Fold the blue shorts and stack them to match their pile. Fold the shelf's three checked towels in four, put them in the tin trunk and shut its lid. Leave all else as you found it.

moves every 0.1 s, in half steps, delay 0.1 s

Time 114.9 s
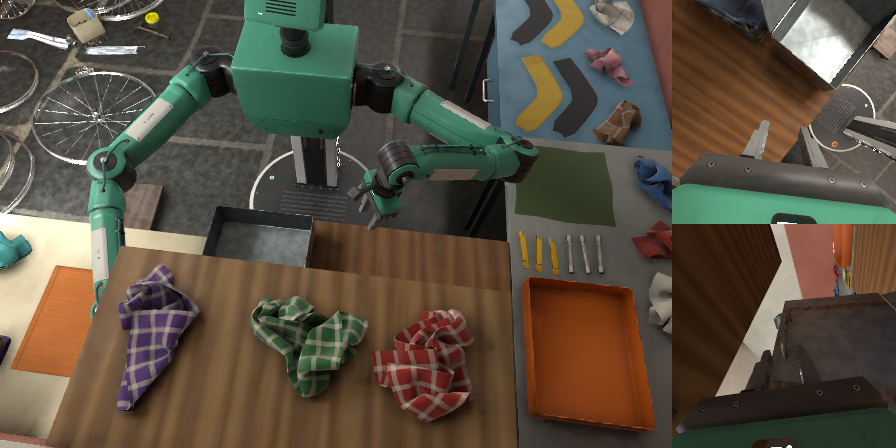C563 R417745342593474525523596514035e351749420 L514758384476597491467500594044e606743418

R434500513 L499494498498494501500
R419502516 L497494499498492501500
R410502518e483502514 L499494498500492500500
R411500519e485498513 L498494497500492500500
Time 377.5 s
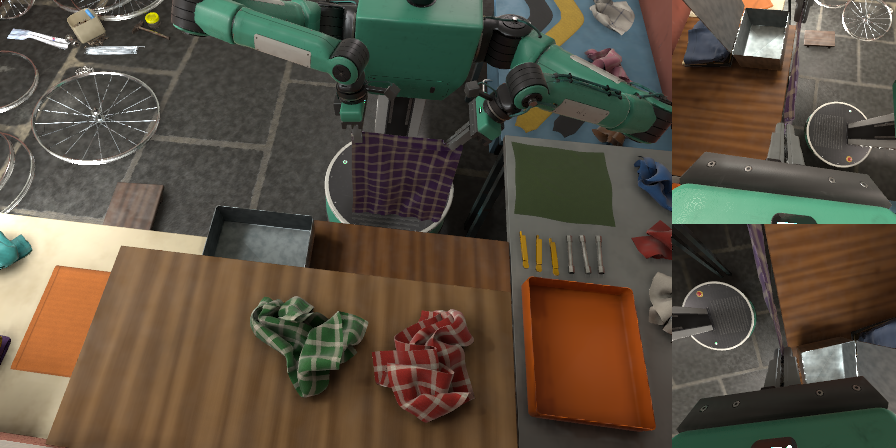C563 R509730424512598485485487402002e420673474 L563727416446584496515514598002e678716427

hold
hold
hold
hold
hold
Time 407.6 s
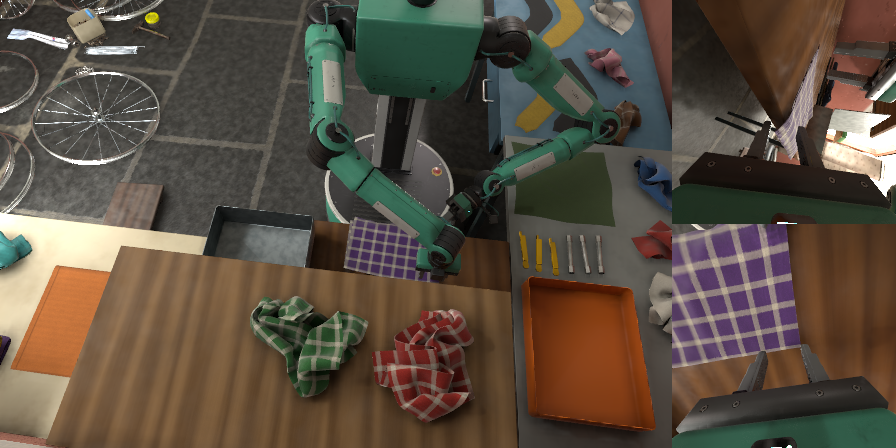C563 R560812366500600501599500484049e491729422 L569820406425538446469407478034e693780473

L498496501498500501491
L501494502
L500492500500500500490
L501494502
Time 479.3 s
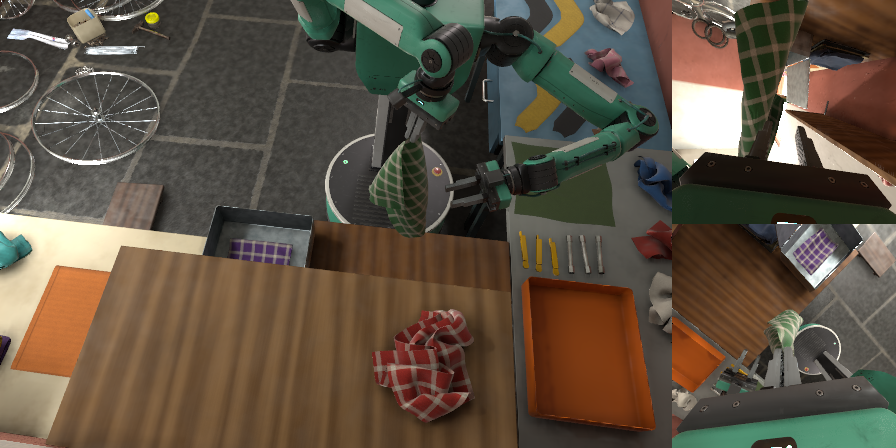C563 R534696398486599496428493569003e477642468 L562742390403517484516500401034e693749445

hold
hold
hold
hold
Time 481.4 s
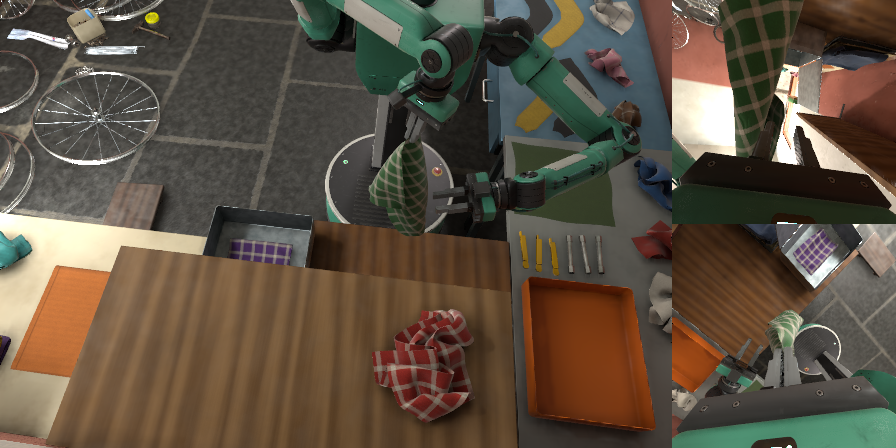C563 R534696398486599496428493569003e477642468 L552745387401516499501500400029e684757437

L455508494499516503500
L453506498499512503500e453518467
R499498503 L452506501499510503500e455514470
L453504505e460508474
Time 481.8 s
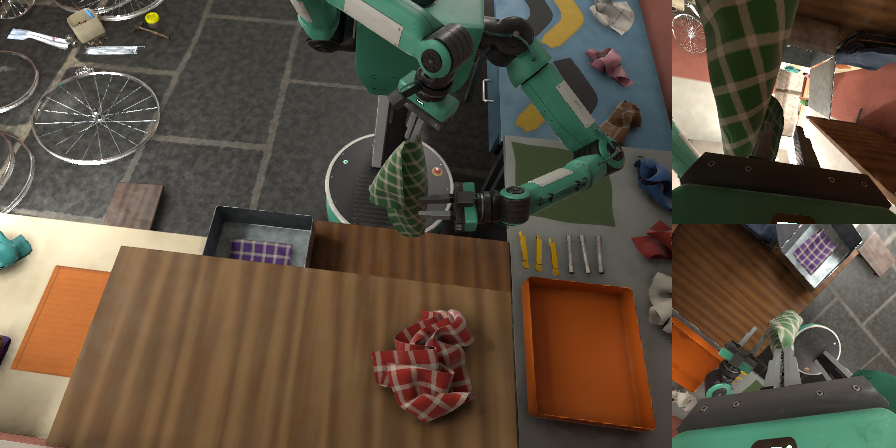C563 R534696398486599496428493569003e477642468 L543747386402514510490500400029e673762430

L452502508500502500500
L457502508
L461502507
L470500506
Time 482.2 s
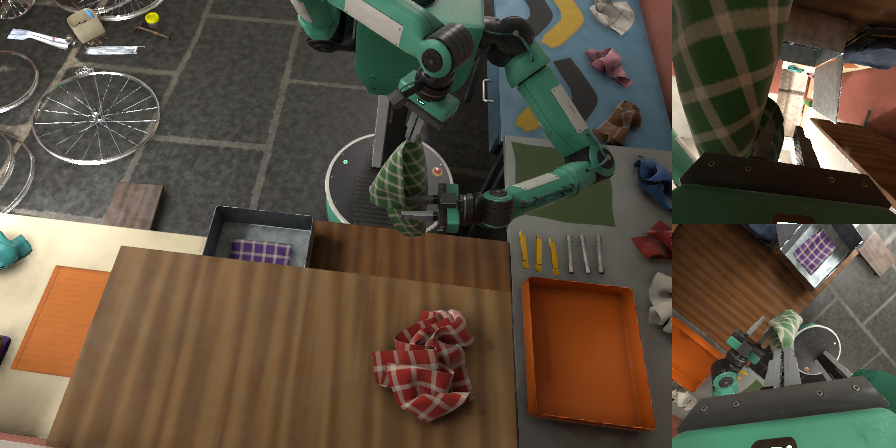C563 R534696398486599496428493569003e478642468 L533748387402514512488500401029e666763425

L479500505
hold
hold
hold
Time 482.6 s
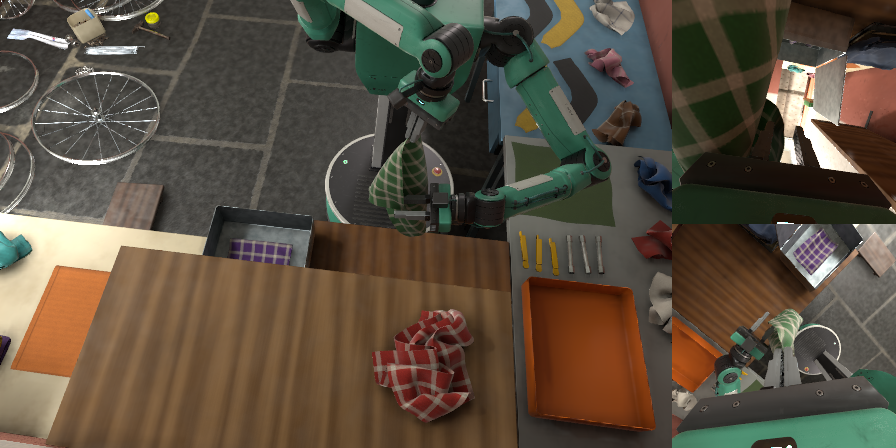C563 R534696398486599496428493569003e478642468 L530748387402514512488500401029e663763423

hold
hold
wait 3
L498498504500500500485
hold
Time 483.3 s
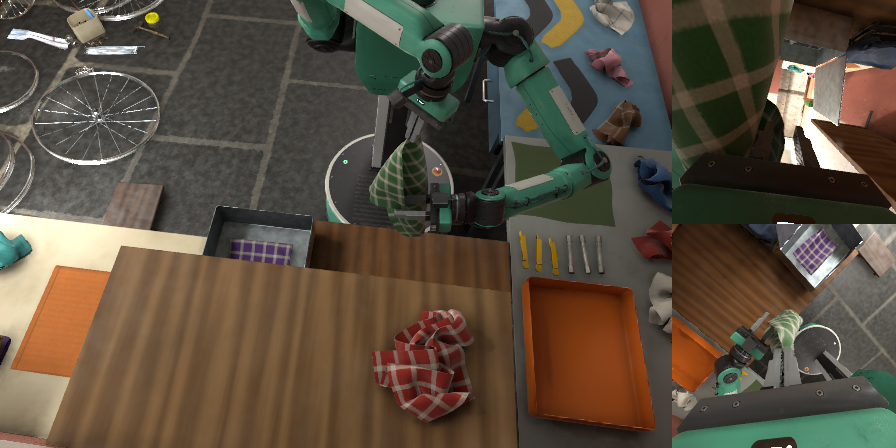C563 R534696398486599496428493569003e478642468 L530748387402514512488500401029e663763423

hold
L498498501500500500493
L498498501500500500493
L499498503500500500495
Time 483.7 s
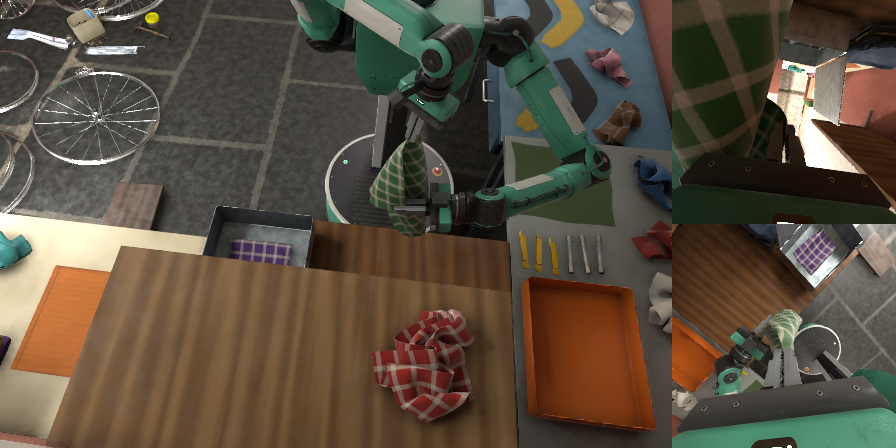C563 R534696398486599496428493569003e478642468 L530748387402514512488500401004e663763423

hold
hold
L497498502
hold
hold
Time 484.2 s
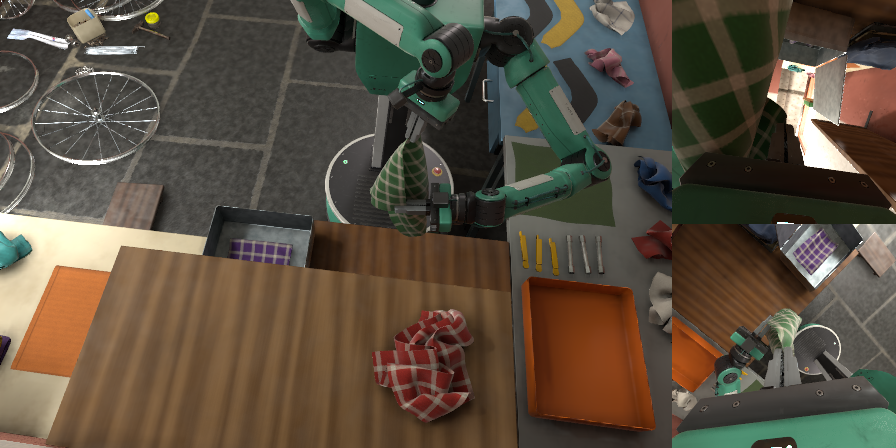C563 R534696398486599496428493569003e478642468 L530748387402514512488500401002e663763424

hold
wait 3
R493500505500494500500 L504498502499502496500
R489502505498486501500 L511496502498502494500
R483504507497476502500 L516492502498502489500
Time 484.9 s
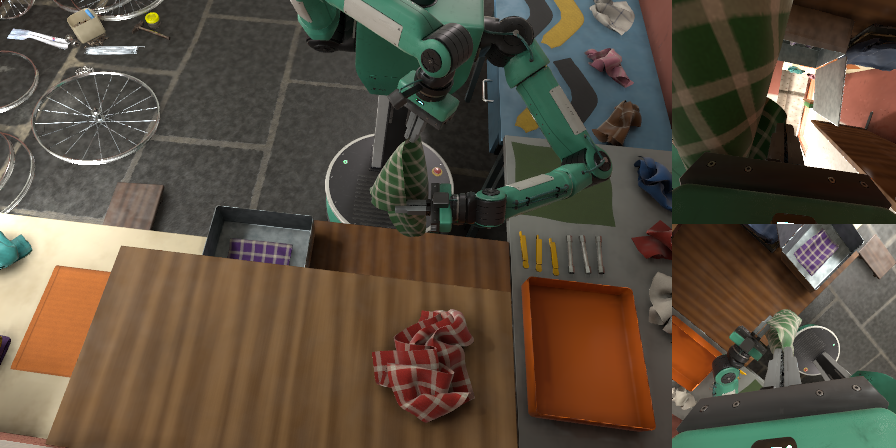C563 R533696398486599495426493567003e477642468 L531748387402516512488500401002e663762423

R480506509497470502500 L521492503497504485500
R477508509496466501500 L524492503496504483500
R477510509496466501500 L523494501497504485500
R477508509497468502500 L524492500499504484500
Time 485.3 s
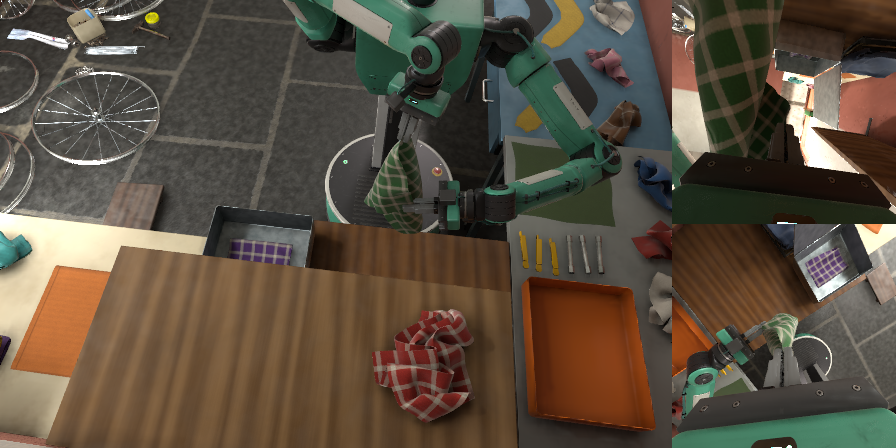C563 R529698399487599490413494548003e471643470 L536747387404525514485499401002e666756423

R480508509497468502500 L526492499499504484500
R481508508497466502500 L526490502497504485500
R480508509497466502500 L524492503497504485500
R478508507497468502500 L524492500499504484500
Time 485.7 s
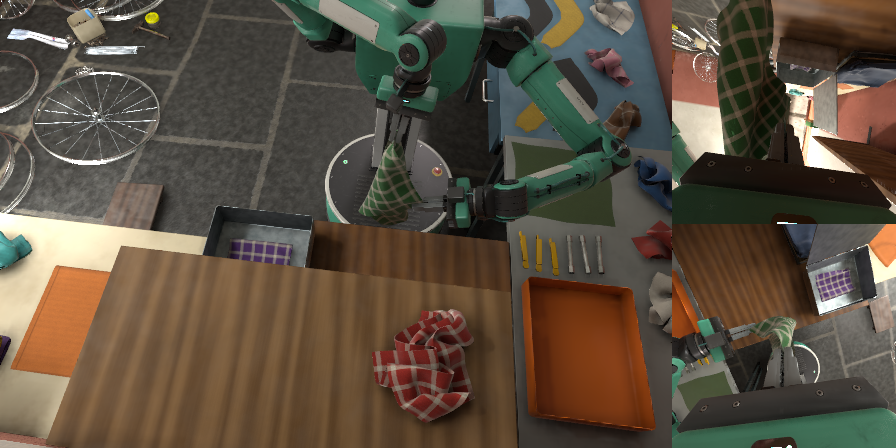C563 R525700401488598484404493525003e463644471 L541745386408536516483500402002e669750422

R480508509497468502500 L524490500497504485500
R481510511497466502500 L523490506496504483500
R483512514496466501500 L521490510496504483500
R485514517496468501500e466512506 L520488515494504485500
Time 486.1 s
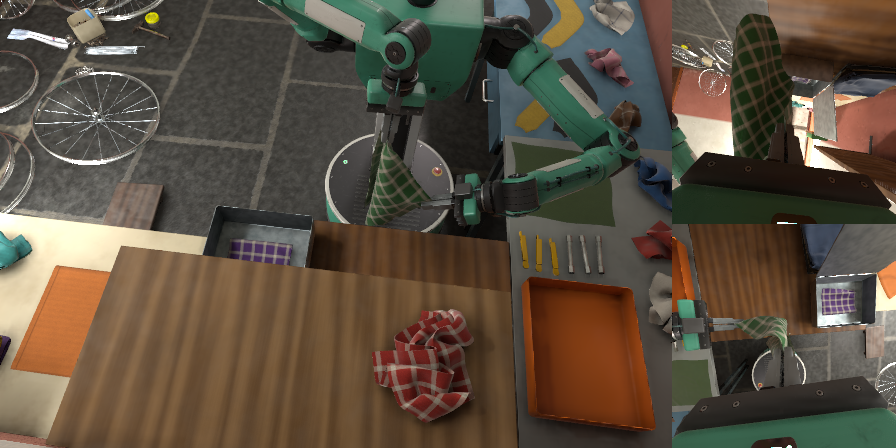C563 R521702402492597479400492501003e454647472 L547744387414547518480500402002e671744422

R488516518496468501500 L518486519493504486500
R491516518496466501500 L517484522493504486500
R491516518494466499500 L517484522493504483500e507468500
R489516520494466499500 L518484519493504483500e503462498
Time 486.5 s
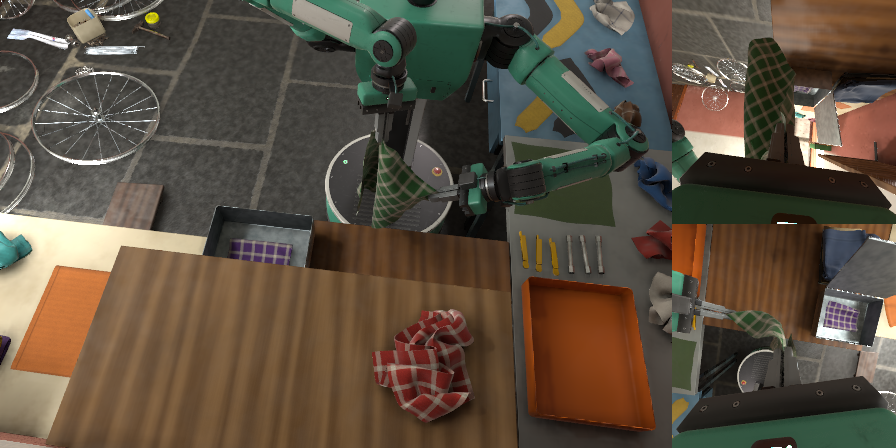C563 R519706406497597474403491477003e446650474 L551741390420557517477497403002e673739422

R489516520496468501500 L516484520494504485500
R489516520496468501500 L517484522493504486500
R492516520494466499500 L521484520492504484500
R490518521494466499500 L519486521494504485500
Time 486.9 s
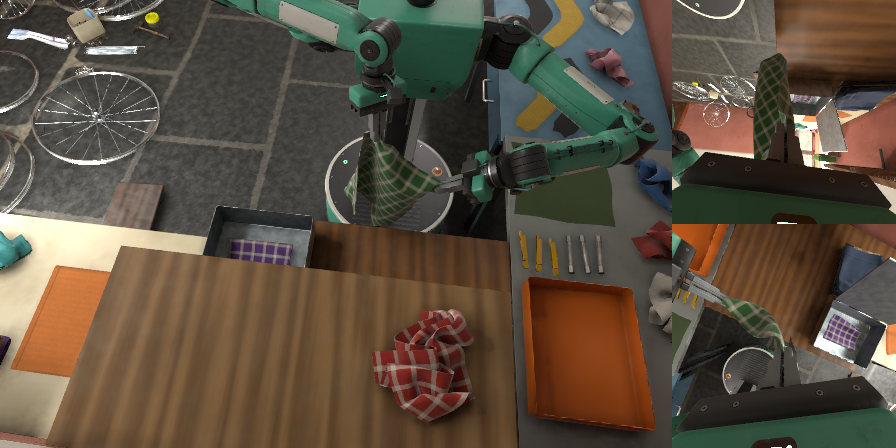C563 R517710409504596471412490454003e438655475 L555738394427567516475495403002e675731423

R489516520496468501500 L517484522494504485500
R489518520497468499500e466526504 L517484522492504484500
R492518520496466498500 L517484522492504484500
R494518519496466498500 L514486527493502486500
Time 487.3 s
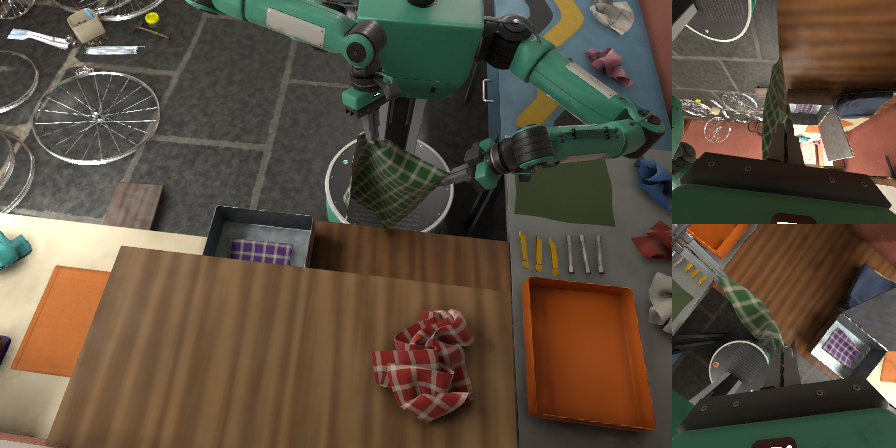C563 R515714413512594470426488434003e430660476 L560735398436576513471493404002e675726423

R495520518496466498500 L510488529493502486500
R495522518499466498500 L509488530493502486500
R495522518499468498500 L508488533491502487500
R495522518498468497500 L508488533491502487500
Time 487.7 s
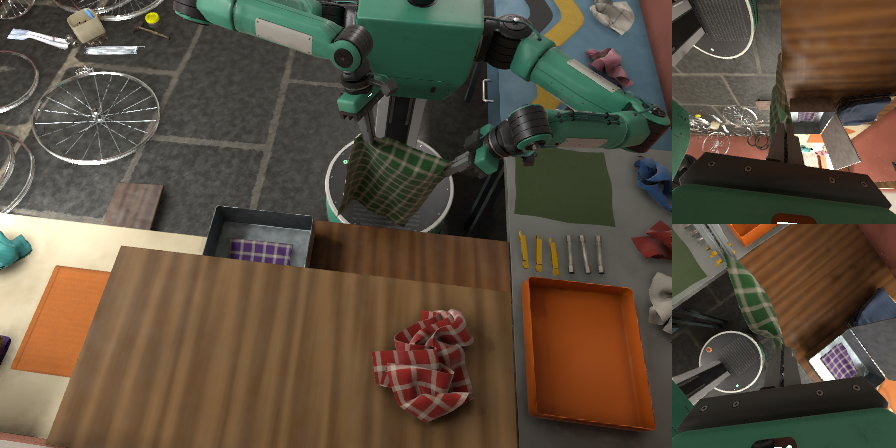C563 R514719417521594472445488418003e423668477 L562733403445583510470491405002e675721423

R495520518498466497500e472534502 L510488532493502486500
R494522519498466497500e475532502 L510488532493504486500
R495522518498468497500 L509488530491502487500
R497518517498470497500 L509488528492502488500
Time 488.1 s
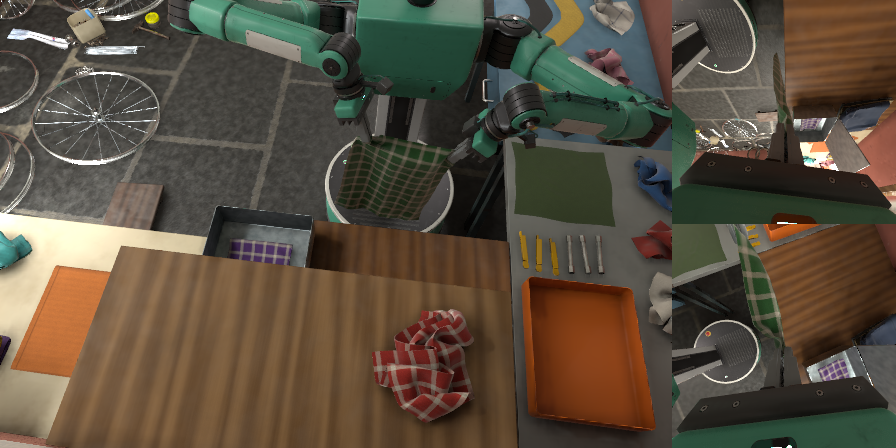C563 R513724420530592476466487407003e417675477 L564731410453588505467488406002e675716423

R496516515499474498500 L508490526495502489500
R496512512499480498500 L506492520496502491500
R498508508500486500500 L505494514
R499504506 L503496508499500498500
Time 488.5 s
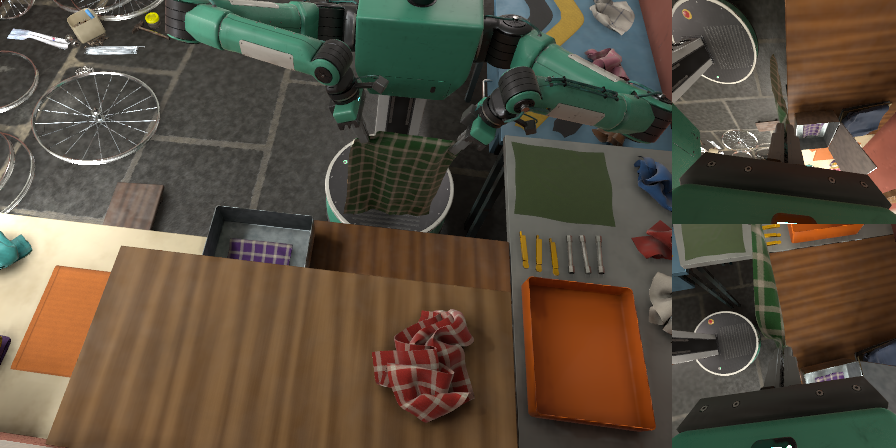C563 R513727423535592481483486402003e413681478 L566729414460592502465487407002e674712423

hold
hold
hold
R499498503497500499500
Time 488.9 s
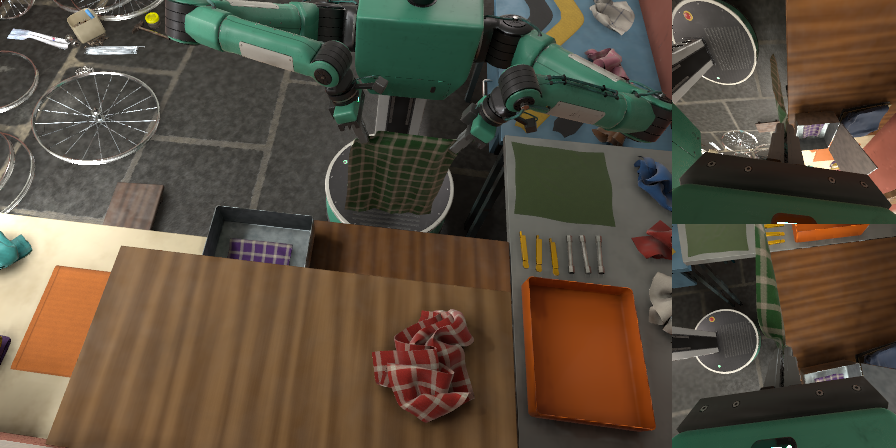C563 R513728423535592482485487402003e412682477 L566729415460592501465486407002e674711423

hold
hold
hold
hold
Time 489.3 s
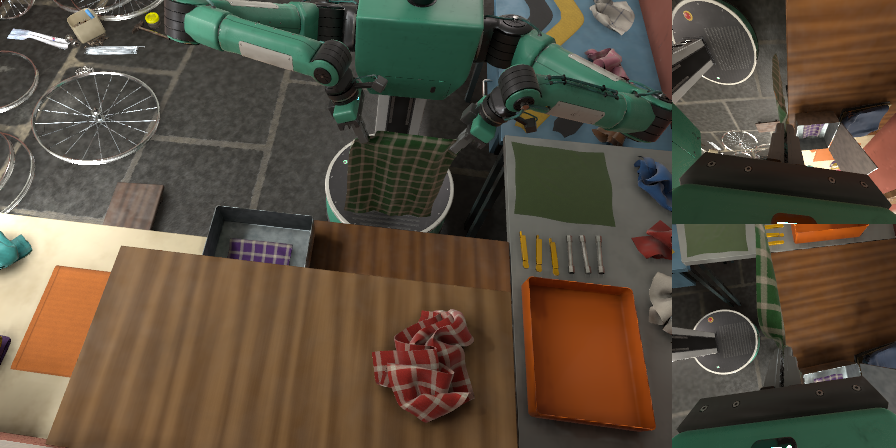C563 R513728423535592481485486402003e412682478 L566729415460592502465486407002e674711423

hold
hold
hold
hold
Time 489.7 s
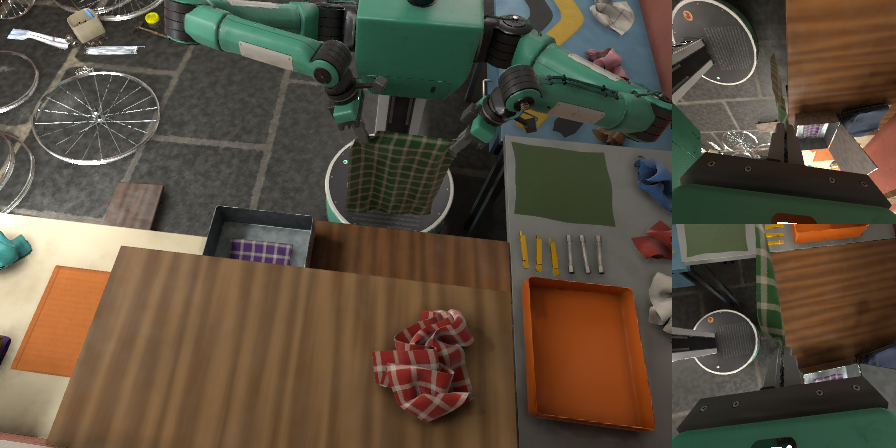C563 R513728423535592481485486402003e412682478 L566729414460592502465486407002e674711423

hold
hold
hold
hold
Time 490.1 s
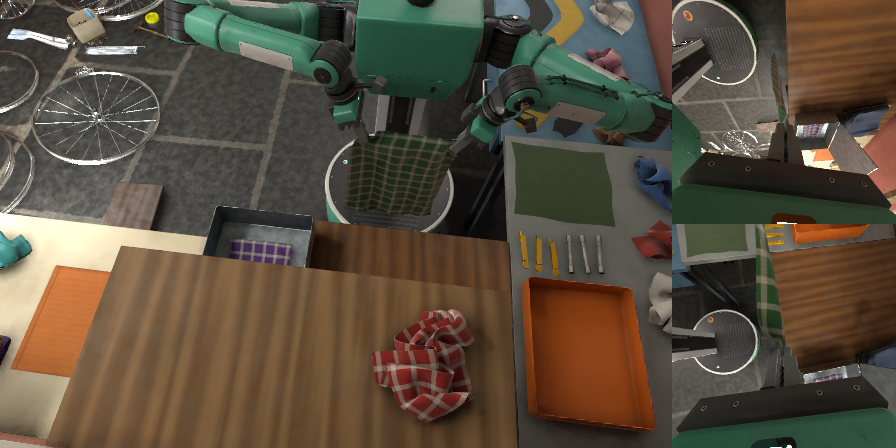C563 R513728423535592481485486402003e412682478 L566729414460592502465486407002e674711423

hold
hold
hold
hold
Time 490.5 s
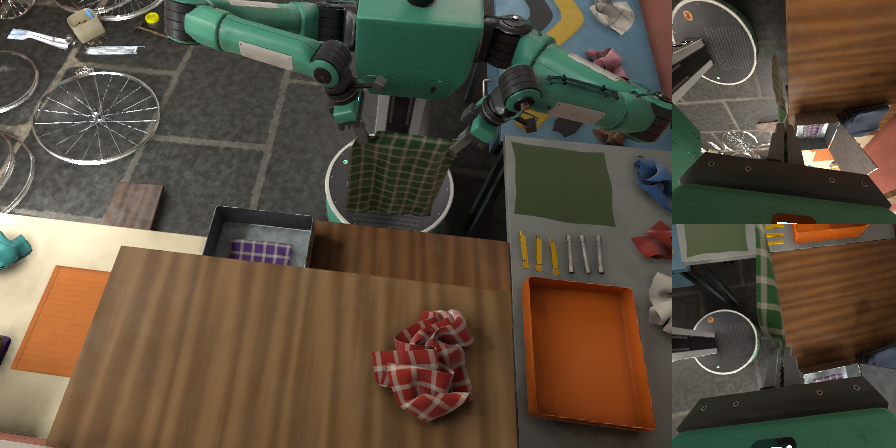C563 R513728423535592481485486402003e412682478 L566729414460592502465486407002e674711423

hold
hold
hold
hold
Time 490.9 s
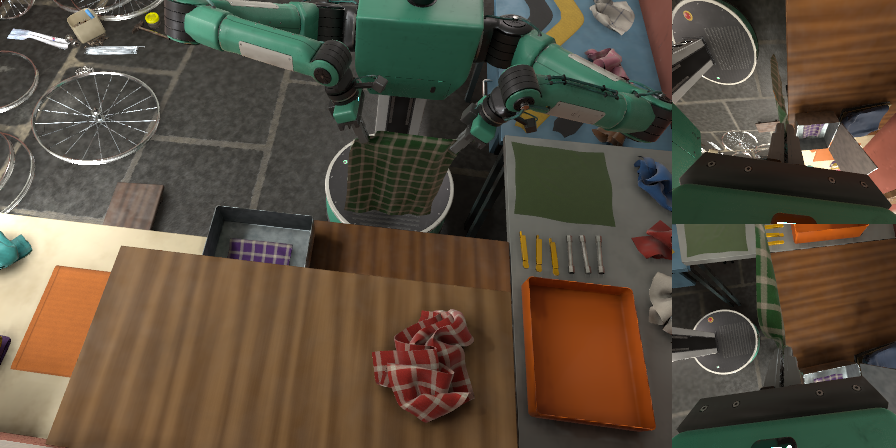C563 R513728423535592481485486402003e412682478 L566729414460592502465486407002e674711423

R501502502 L501500504
R501514504503500501500 L502512506
R500530507 L500528507502502499500
R501548509504500499500 L501546509505502497500
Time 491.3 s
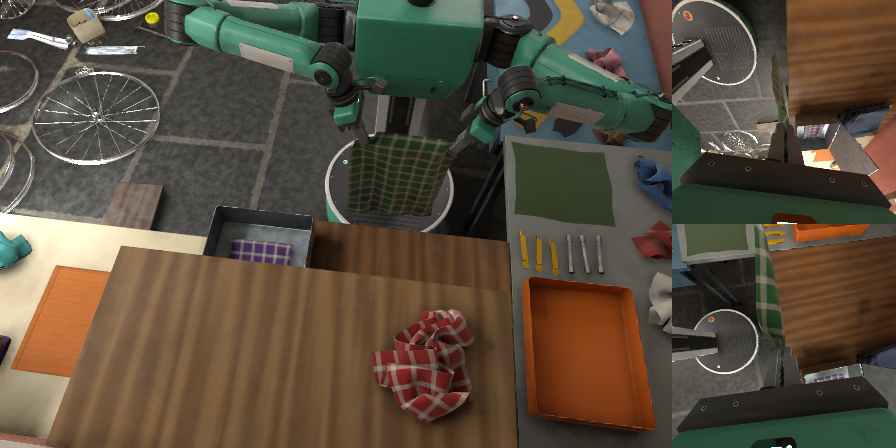C563 R513730423535592482485487402003e412682477 L566731415460592502465487407002e674712424

R502564511506500498500e498520489 L502560511506500498500
R502570513507500500500 L502566513506500498500
R502570513507500500500 L502566513506500498500
R501570504509500499500 L501566504507500495500e502524499
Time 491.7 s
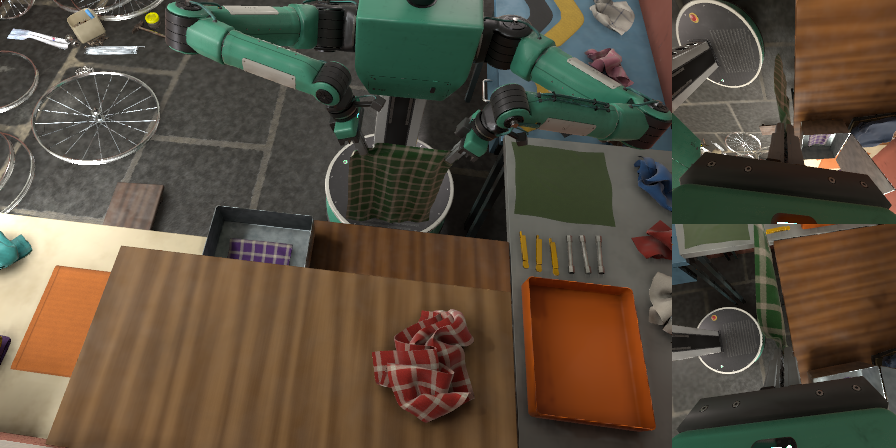C563 R513744425536592486485491402003e411686475 L566744417462592506464492407002e675718424

R499570496509500499500 L499568496508500497500
R498570489509500499500 L499568488508500497500
R498568487507500500500e504532473 L499568484508500497500
R495558475506500498500e509524474 L496558473508496497500
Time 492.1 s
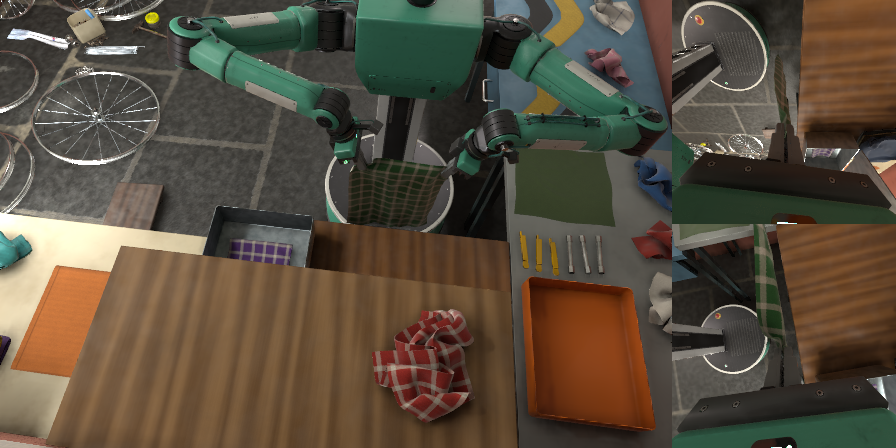C563 R513759424537593493484498401003e411693470 L566759416464593512465498407002e676724424

R493548461506500498500 L493548461506494498500
R493542451506500498500 L492542452506492498500
R492540445507500500500 L492540445506490498500
R491538444507500500500 L492536442506488498500
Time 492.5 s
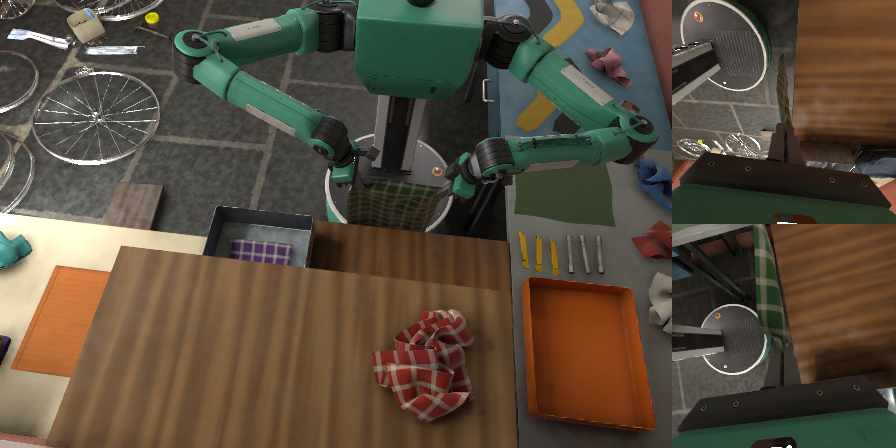C563 R511770415538593497485503401003e413698465 L565770407465593515469504405002e673730422

R492534442 L492534442503490498500
R492526438498500501500 L492528438499490498500
R491520434495500503500e525510469 L489520435496490501500
R491518434495500503500e526506470 L489518435494492502500
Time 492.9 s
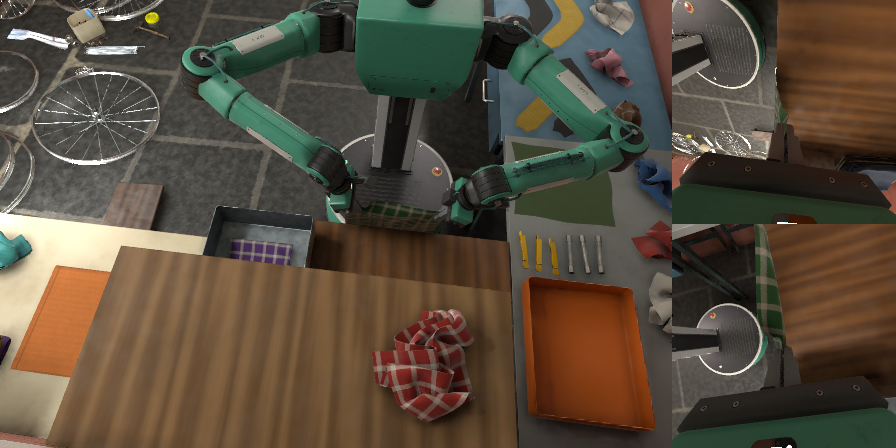C563 R509777401537593499485506401003e417704458 L563777393465593514477506403002e669733419

R491518434493500505500 L491520434494492502500
R490520432493500505500 L491520434494490502500e475502485
R490518432493500505500 L492518431493490500500
R490516432491500504500 L490514429488494501500
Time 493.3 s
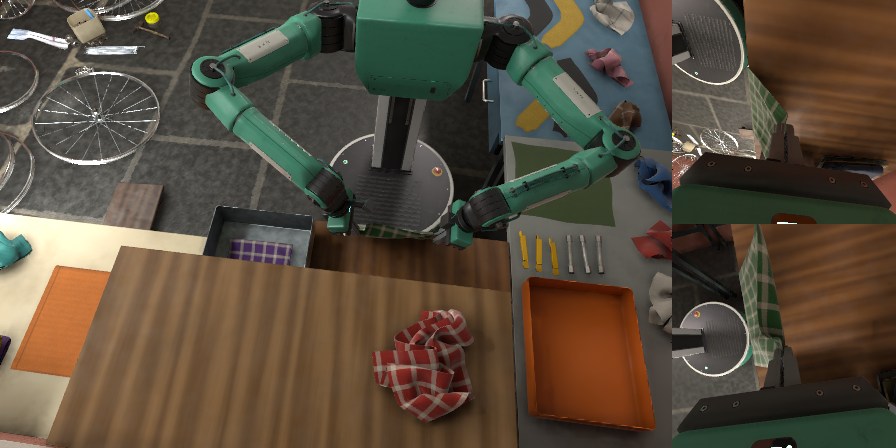C563 R507781386535594496485501401003e422706451 L560781378463593508483502402002e664735416

R489514430487502506500 L489512430487498502500
R489510430483502507500 L489510430485500503500
R490510429483500507500 L490510429482498502500
R488510429483500507500e531508474 L490510429481498504500
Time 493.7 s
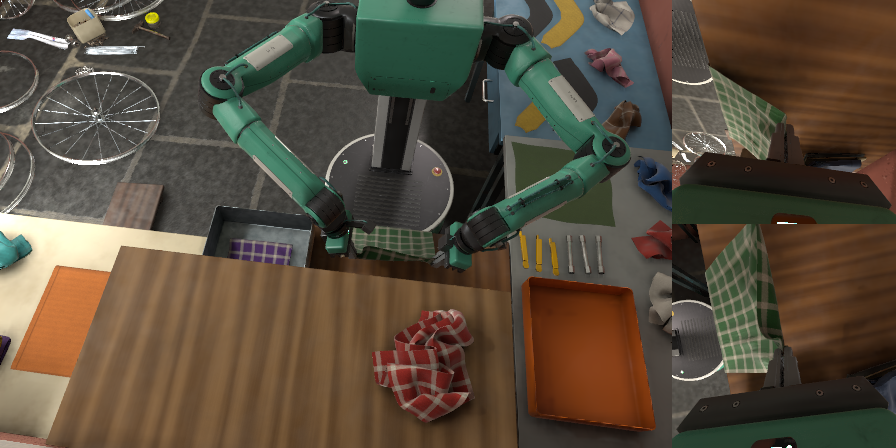C563 R505785371531594487484491402003e428709446 L558785362462593499484492402002e658736413

R490510429483502507500e534504475 L490510429482500502500
R490508436486502507500 L490508436485500503500
R493506447487500506500 L492508445487498502500
R493504458489500505500 L493504458489498502500
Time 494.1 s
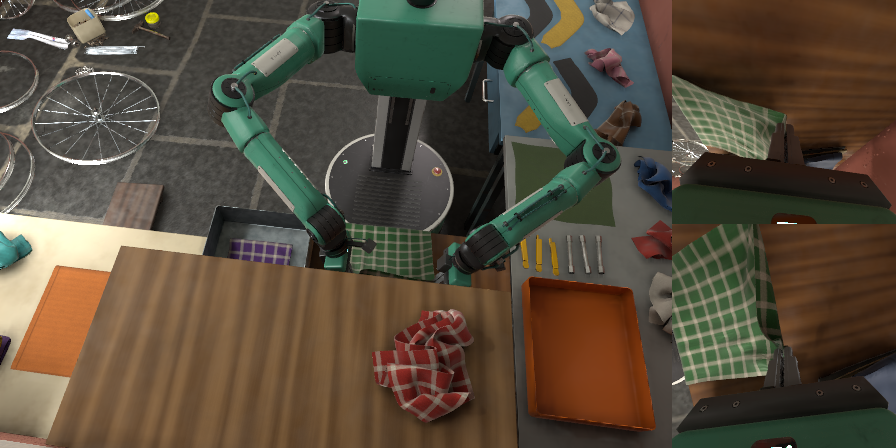C563 R502787356525594477485481403003e434710441 L556787348460591488485481403002e652738411

R495502472492502503500 L496502473491500501500e483498492
R498500487 L499500488
R499498498497500499500
L499498503
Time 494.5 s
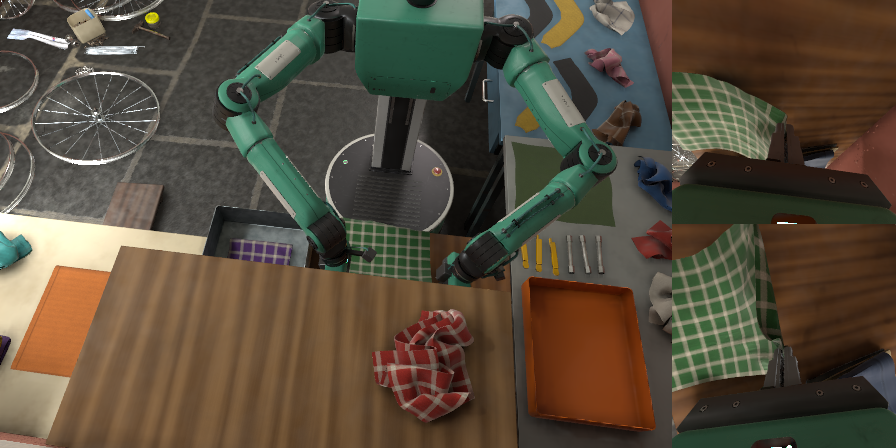C563 R501788350524593473485476404003e437711439 L555788342460590484485476404002e650738410

hold
hold
L501498502
R502496503
R504496502 L503498501
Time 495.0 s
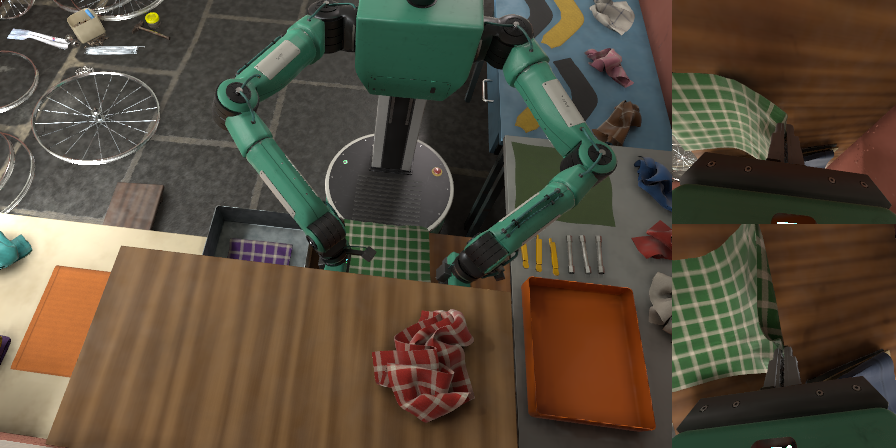C563 R501788350524593473485476404003e436711439 L555788342460590484485476404002e650738410

hold
hold
hold
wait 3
R501498516498500501500 L501496516493500505500
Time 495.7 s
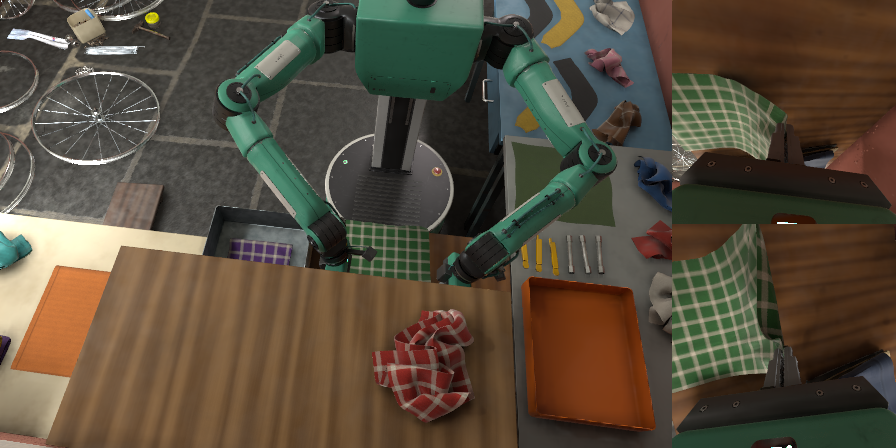C563 R502788350524593473485476404003e437711439 L555788342460590484485476404002e650738410

R503498529495500503500 L504496531487502509500
R504496545493500505500 L507496546479504512500
R507496556491500504500 L507494553474504515500
R504498555491502504500 L506496554472504516500
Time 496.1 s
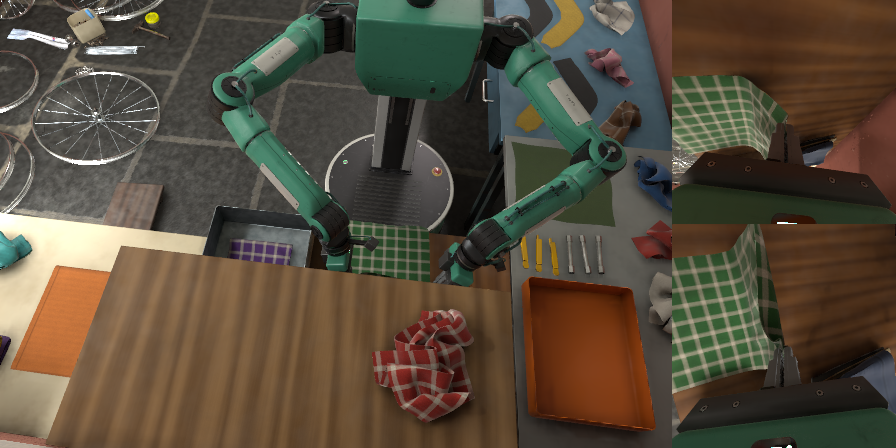C563 R503788357522593469485472405003e434709441 L556788349453585475485464408002e657740413

R503500551493502505500 L503498551472506516500
R504500548495500503500 L503500547472508516500
R504502548495500503500 L504500548474506515500
R504506555493502505500e489484515 L504506555475506512500e540520538
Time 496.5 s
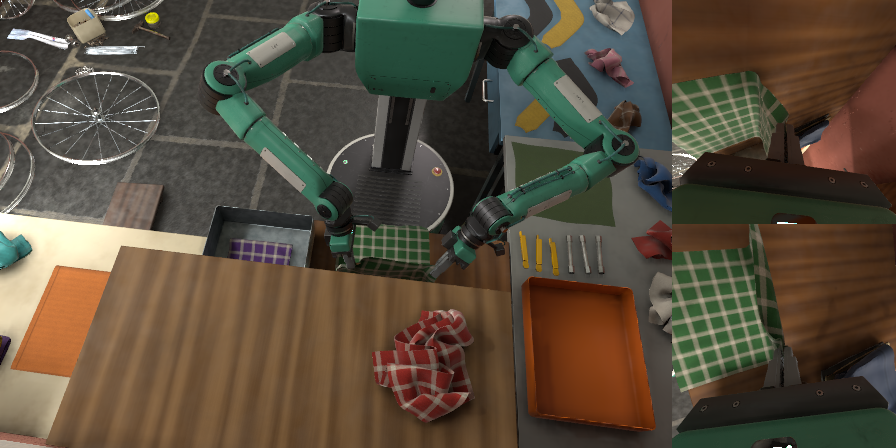C563 R504788368519591464486466407003e430704445 L557788360442572461487445418002e670745422

R504512563493502505500e489488512 L504512563478506510500
R505514564491500504500e489492512 L506514566480506509500
R503518565491500504500 L506516566478506507500
R505520564492502506500 L505520564478506503500
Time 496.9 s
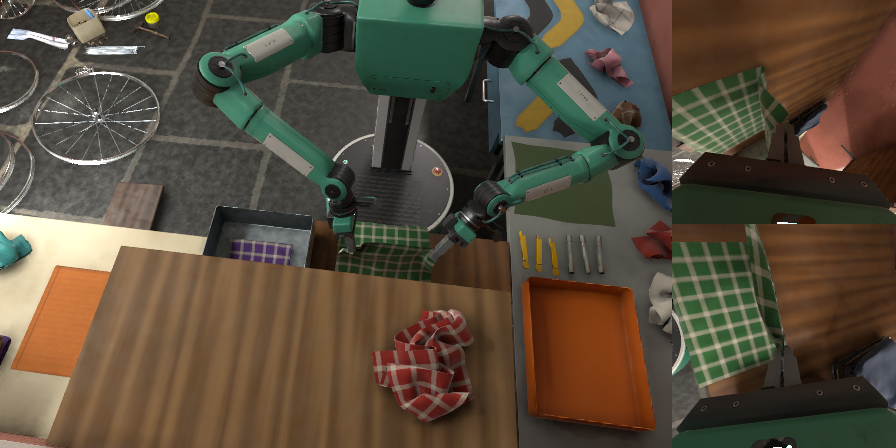C563 R505791381516589458486460409003e426701449 L558790373435560453488431428002e679750430

R506524562492502506500 L506526562477506499500
R504530560492502506500 L506530559477506494500e515554543
R503534558492502506500 L505534557476508490500e509556542
R503536558491502504500 L505538557475508488500e507558546
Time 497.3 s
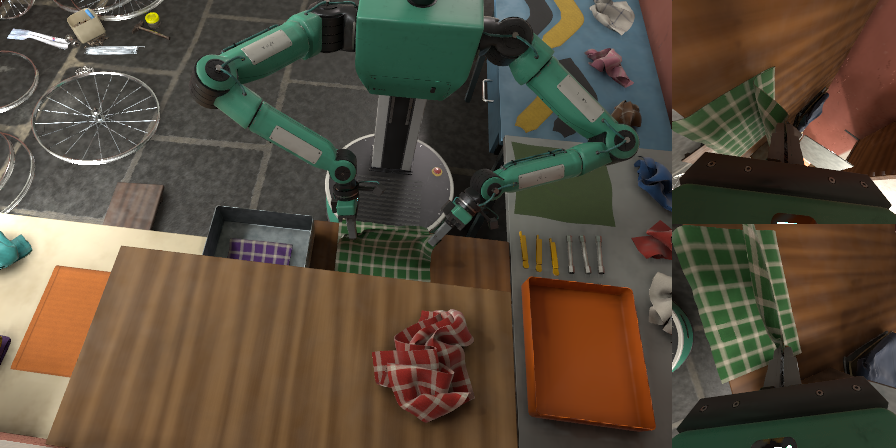C563 R506796394512587452486454412003e424704450 L559796386434553447484421441002e685759440

R505538557492502503500 L506538554475508488500e505554547
R504536548494502502500 L505538547478506493500e508544543
R503534537494500502500 L503536537481506496500e506534537
R502528528 L502528528484506498500e505528533
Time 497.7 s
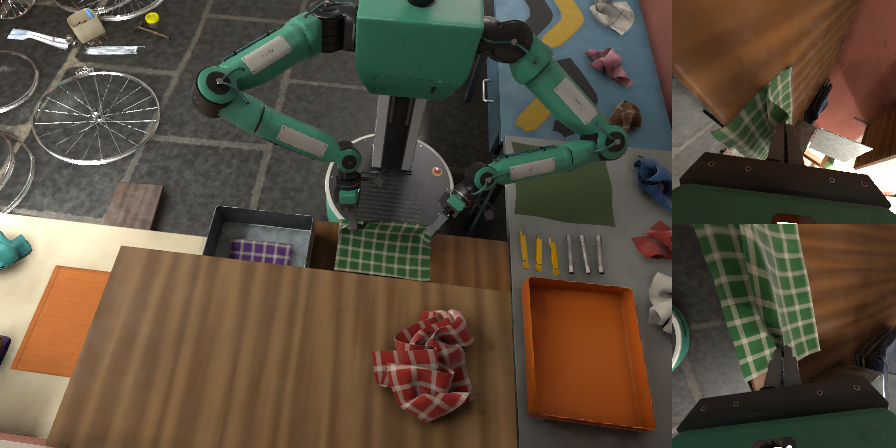C563 R507804404510584447486449415003e423712449 L561804396434547442476413457002e686770450

R501518519497500502500 L502518521490506500500e504522527
R501508512 L501510512
R501502504 L501502504
L500498500499500498500
